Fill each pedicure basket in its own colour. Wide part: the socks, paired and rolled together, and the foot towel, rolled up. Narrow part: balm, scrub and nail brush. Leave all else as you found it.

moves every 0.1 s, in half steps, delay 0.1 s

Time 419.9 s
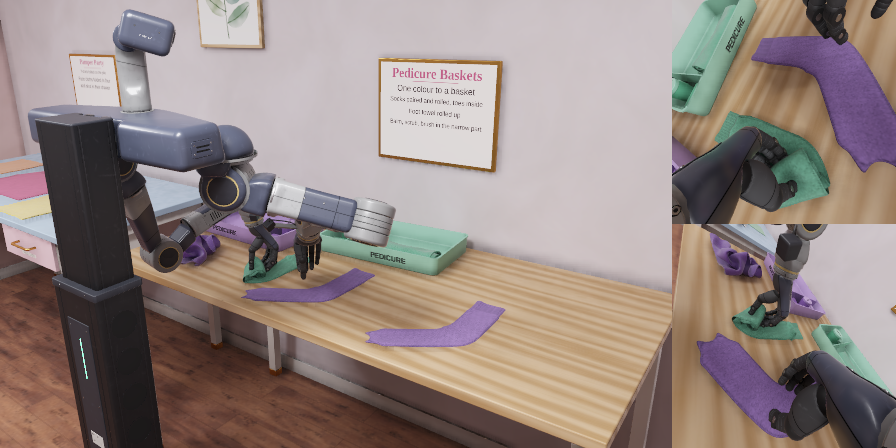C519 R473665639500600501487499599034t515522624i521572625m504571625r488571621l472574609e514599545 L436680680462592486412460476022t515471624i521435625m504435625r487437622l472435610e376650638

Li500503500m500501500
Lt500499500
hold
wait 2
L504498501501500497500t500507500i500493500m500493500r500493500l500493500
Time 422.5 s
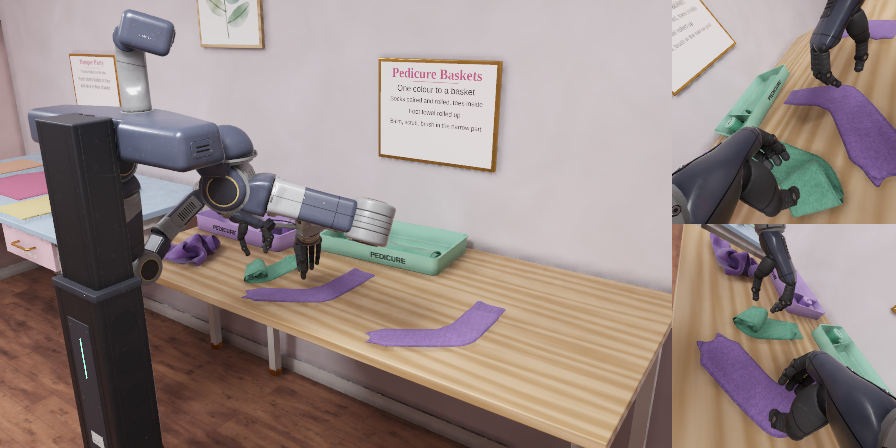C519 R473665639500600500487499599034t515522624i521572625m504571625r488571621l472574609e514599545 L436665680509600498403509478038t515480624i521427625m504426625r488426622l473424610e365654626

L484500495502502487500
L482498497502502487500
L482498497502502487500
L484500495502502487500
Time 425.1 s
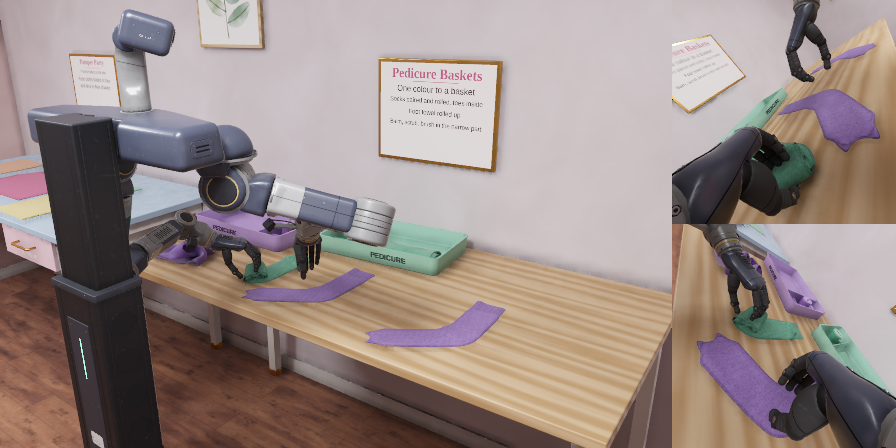C519 R473665639500600501487499599034t515522624i521572625m504571625r488571621l472574609e514599545 L429681677537593500408537492036t515479624i521428625m504427625r488427622l473425610e354654609

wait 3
L499500498
L499502498
hold
L499502498
hold
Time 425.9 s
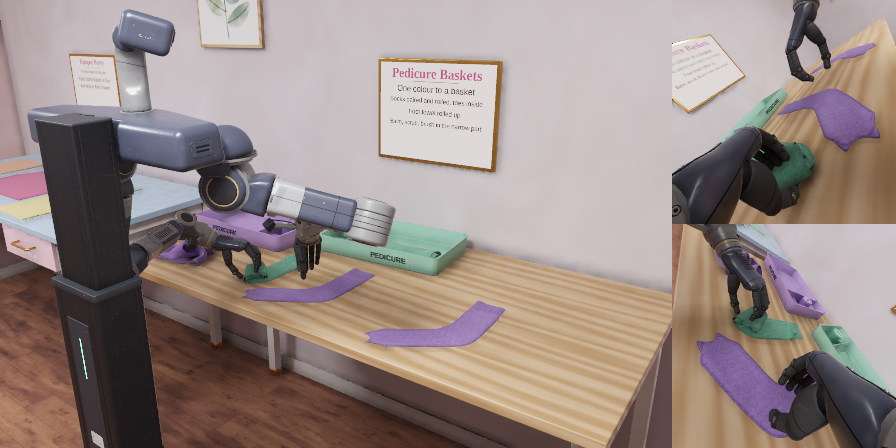C519 R473665639500600501487499599034t515522624i521572625m504571625r488571621l472574609e514599545 L429681677537593500408537492036t515478624i521428625m504427625r488427622l473425610e354654609

L499502498
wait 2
L500502500t500495500i500504500m500505500r500505500l500504500
L502502499
L504502501i500504500m500505500r500505500
L504500501t500496500i500504500m500505500r500505500l500505500
L502500499t500496500i500504500m500505500r500505500
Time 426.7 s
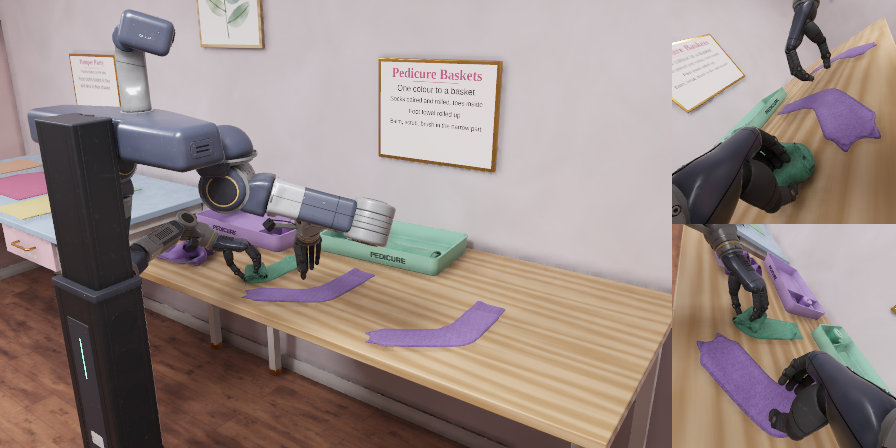C519 R473665639500600500487499599034t515522624i521572625m504571625r488571621l472574609e514599545 L429681677537593500408537492027t515474624i521432625m504432625r488432622l472429610e354654609

L502500499t500496500i500504500m500505500r500505500l500505500
L504502501t500496500i500504500m500505500r500505500l500506500
L504502501t500496500i500504500m500505500r500505500l500506500
L504502501t500496500i500505500m500505500r500505500l500506500
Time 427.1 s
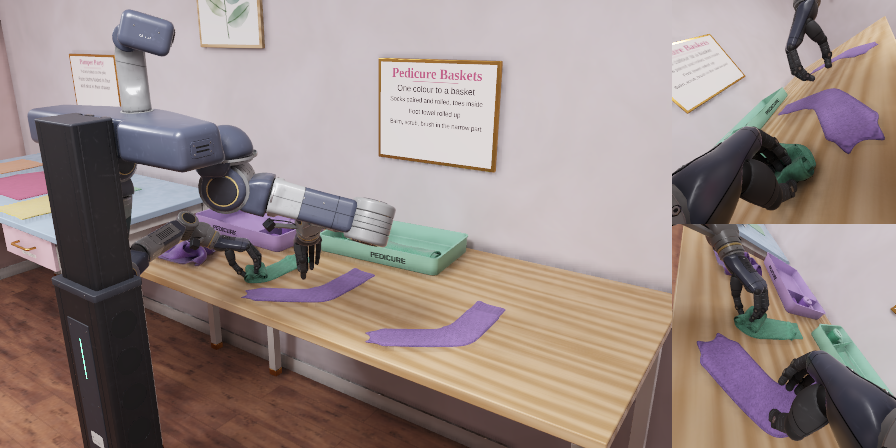C519 R473665639500600501487499599034t515522624i521572625m504571625r488571621l472574609e514599545 L431681677537593500408537492019t515470624i521436625m504437625r488437622l472434610e355654610

L504502499t500495500i500505500m500505500r500505500l500506500
L504502499t500495500i500505500m500505500r500506500l500506500
L502502499t500494500i500505500m500506500r500506500l500506500
L502502499t500494500i500506500m500506500r500506499l500506499
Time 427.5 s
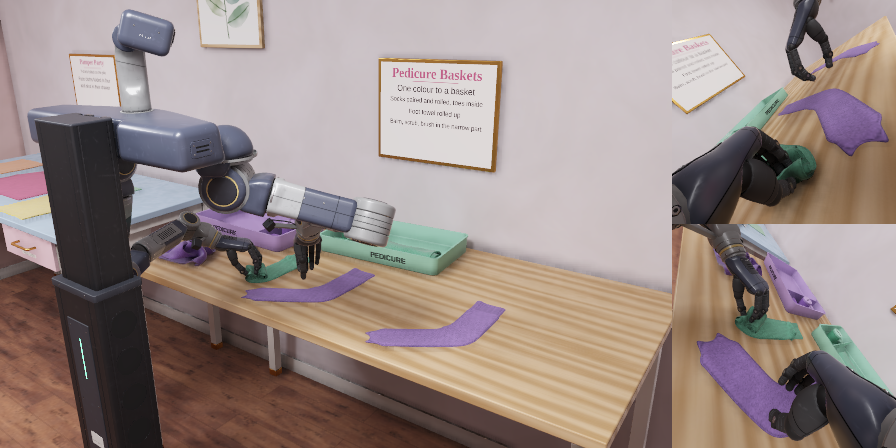C519 R473665639500600501487499599034t515522624i521572625m504571625r488571621l472574609e514599545 L432681677538593500408537492010t515466625i521441626m504442626r487442622l472442610e355654610

Lt500493499i500506499m500506499r500507499l501506499
Lt500496499i500507499m500502499r500507499l501505500
L498504501i500508499
Lr501505499l500502500
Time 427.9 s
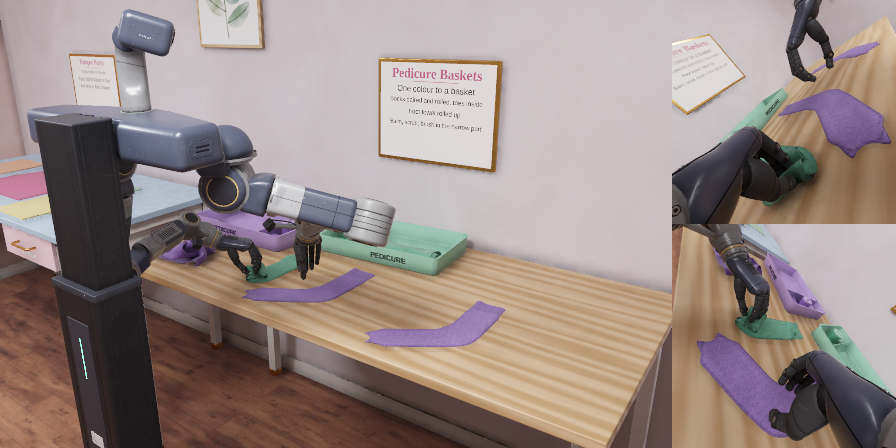C519 R473665639500600501487499599034t515522624i521572625m504571625r488571621l472574609e514599545 L432681677538593500408538492006t515466626i522445626m503445626r487448622l472449609e355654611

Lt500494498
Lt501484496i499507498m501504499
Lt502476492i498511496m501506498r501504498
Lt503470489i498514494m501507497r501505498
Lt503471488i498515493m500508496
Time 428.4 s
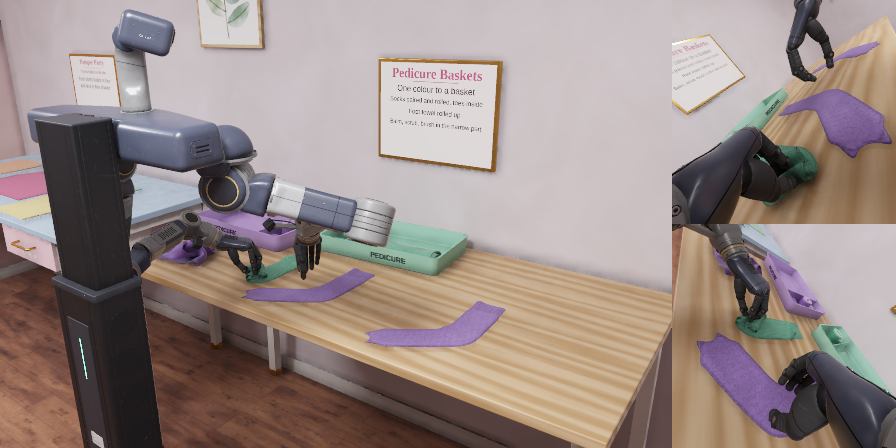C519 R473665639500600501487499599034t515522624i521572625m504571625r488571621l472574609e514599545 L432681677538593500408538492004t515465626i522447627m504446626r487450623l472451609e355655611

L498500501
L498498501499498503500
L499498498497498505500m501507497
L501494497497498509500
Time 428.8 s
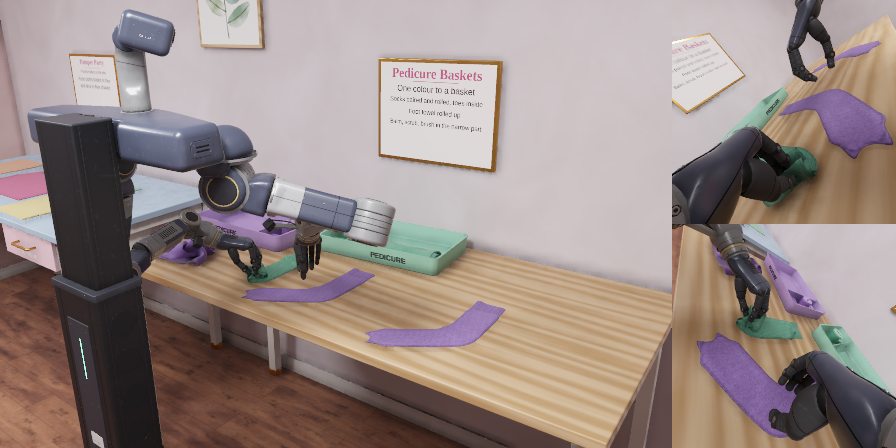C519 R473665639500600501487499599034t515522624i521572625m504571625r488571621l472574609e514599545 L432681678537593500407536491003t516464625i523445627m503446625r487451622l472451609e355655611

L504488499497496511500
L504484501497496511500
L504484501497496511500
L507484502497496511500
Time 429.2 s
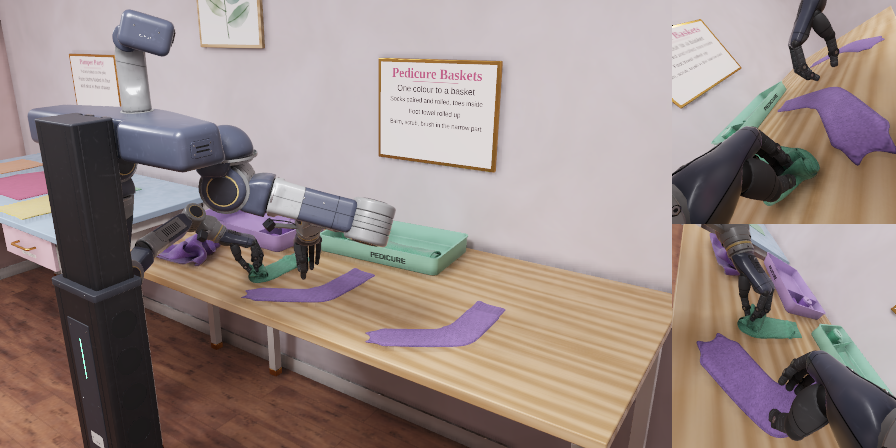C519 R473665639500600500487499599034t515522624i521572625m504571625r488571621l472574609e514599545 L433678678529596499405529488003t516463625i523445627m504446626r488452622l472451609e356655613

L507484502497496511500
L508484504499494511500
L508486504499492511500
L510486505499492509500
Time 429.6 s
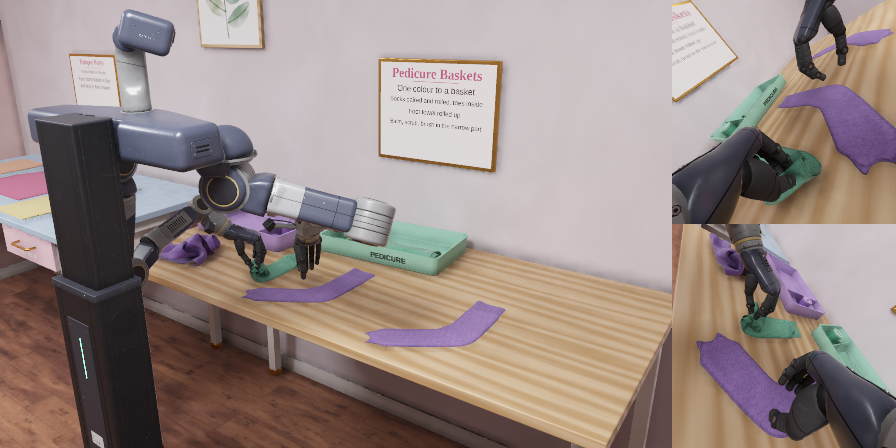C519 R473665639500600500487499599034t515522624i521572625m504571625r488571621l472574609e514599545 L435675678520598499403520484003t516464625i523445626m504446626r488452622l472451609e358655617

L510488505499492509500r500503499
L509488508499492511500
L509488508497494511500
L510488505497494509500
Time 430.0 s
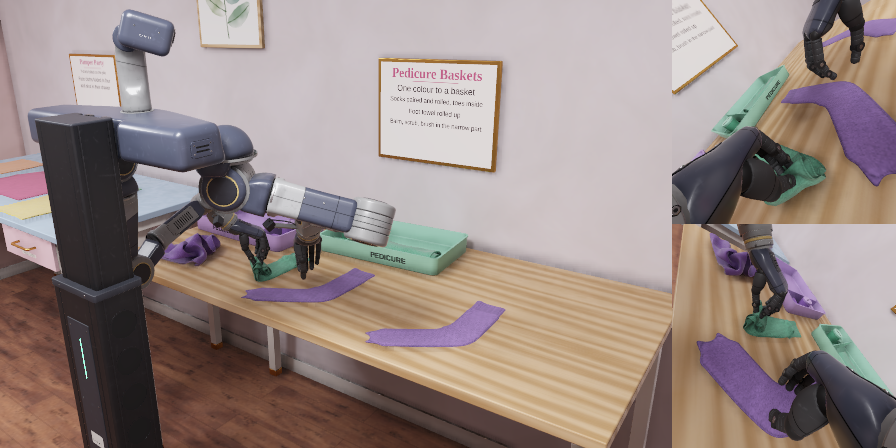C519 R473665639500600501487499599034t515522624i521572625m504571625r488571621l472574609e514599545 L437673680513599498403512478003t515464625i523445626m504446626r487454621l472451609e361655621

L508488506499492509500r501502499
L506490505499492509500
L506490505500494506500
L505494503499496504500
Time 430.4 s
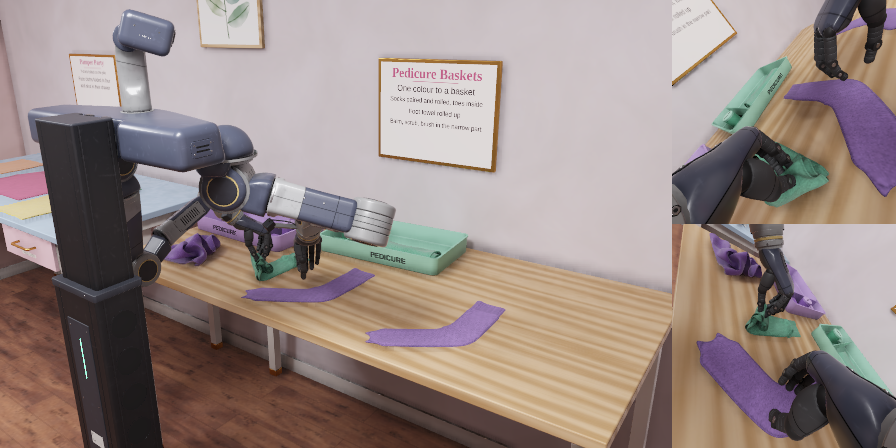C519 R473665639500600500487499599034t515522624i521572625m504571625r488571621l472574609e514599545 L439671681507600497404505473003t515464625i523446626m504446626r488454621l472451609e364654625

L503496501499498504500
hold
hold
L497498499
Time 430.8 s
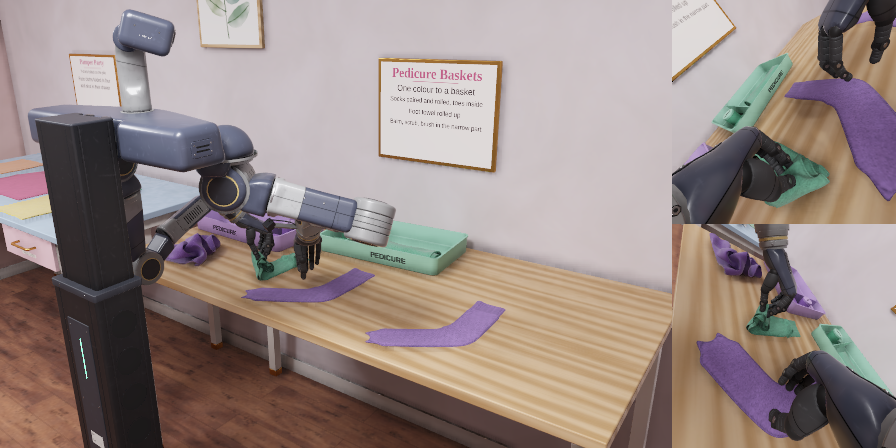C519 R473665639500600500487499599034t515522624i521572625m504571625r488571621l472574609e514599545 L439670682504600497404503471003t515464625i523446626m504446626r488454621l472451609e366654627

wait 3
L500500500498498501500
L503500501499496503500
L505498503498494507500
L508498504496492508500
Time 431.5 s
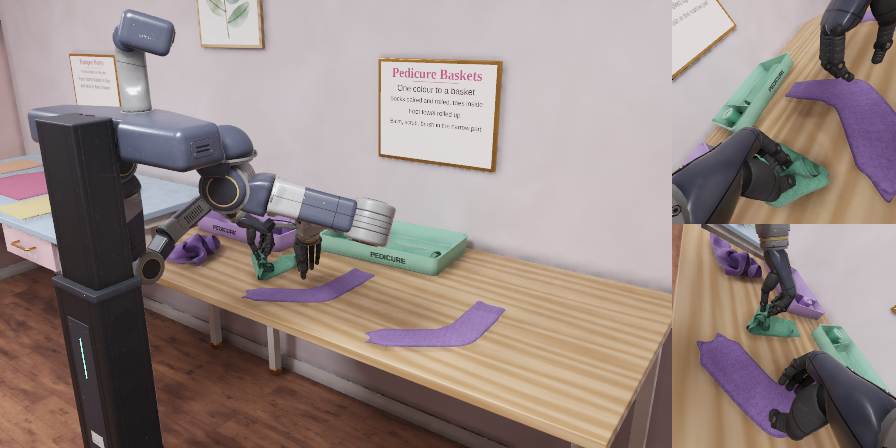C519 R473665639500600500487499599034t515522624i521572625m504571625r488571621l472574609e514599545 L440670682503600496405502470003t515464625i523446626m504446626r488454621l472451609e366654628

L509498503496490508500
L509498503499490509500
L508496504499492509500
L508498504496492508500
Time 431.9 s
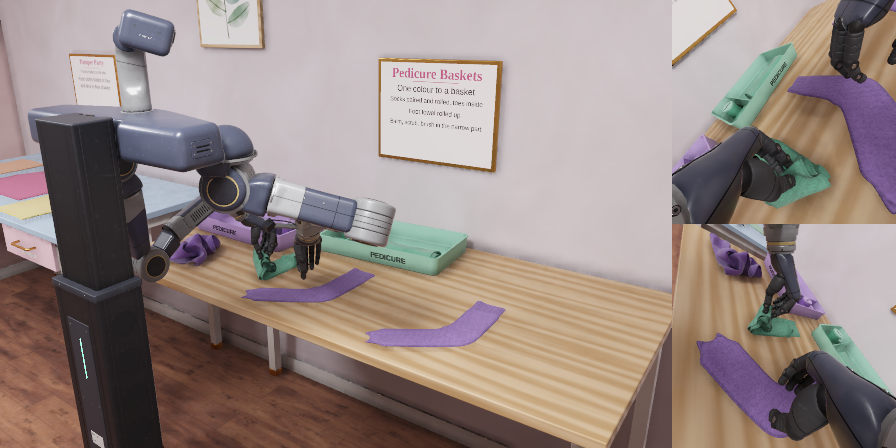C519 R473665639500600500487499599034t515522624i521572625m504571625r488571621l472574609e514599545 L442670683497600494407495464003t515464625i523446626m504446626r488454621l472451609e369653631

L509498503496492508500
L508498504497492509500
L508498504497490509500
L508498504496490508500
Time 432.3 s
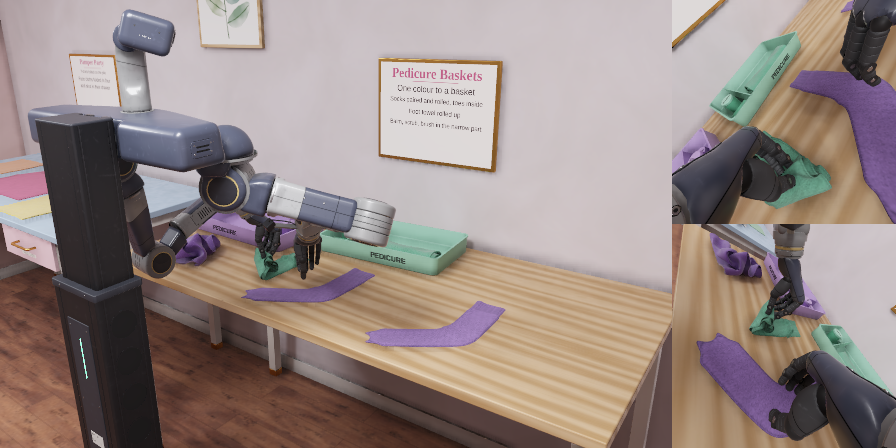C519 R473665639500600500487499599034t515522624i521572625m504571625r488571621l472574609e514599545 L444670684491599491410488458003t515464625i523446626m504446626r488454621l472451609e373652634

L508498504498492507500
L508498504499492509500
L508498504497490509500
L508500506496490508500
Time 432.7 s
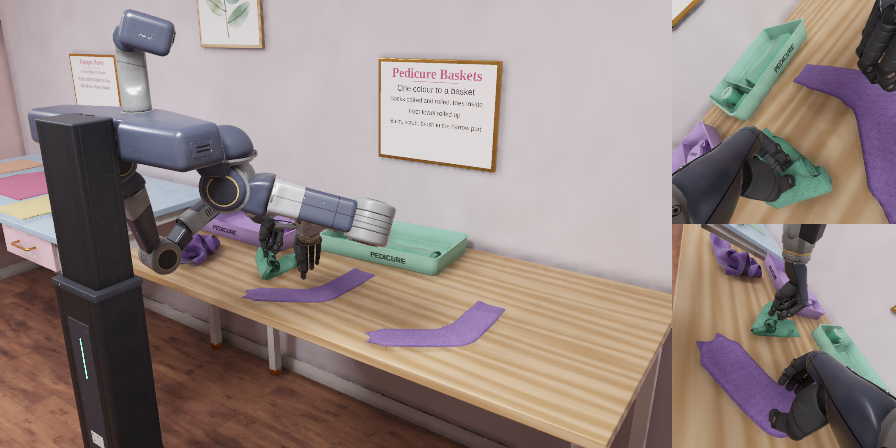C519 R473665639500600501487499599034t515522624i521572625m504571625r488571621l472574609e514599545 L445670685486598488414482453003t515464625i523446626m504446626r488454621l472451609e376650637

L509502508495492506500
L508502506494492506500
L506502506494492508500
L507500508496490508500
